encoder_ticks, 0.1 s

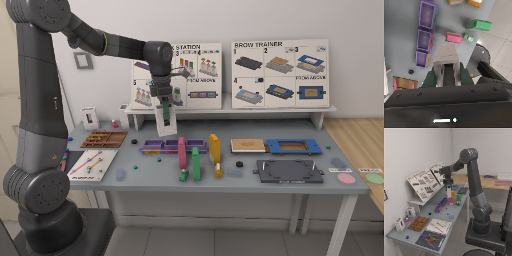R joints 28 26 83 0 71 42, 441 -279 1086, 0 0 -100, -94 -34 0, 42. Torso joints 485. Base. Camera -442 -462 1504, 87 8 -48, 7 -100 -5
2369,2346,2991,2048,2859,2524,42,485,0,0,2048

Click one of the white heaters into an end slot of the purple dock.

2384,2413,2897,2049,2885,2566,32,485,0,0,2048
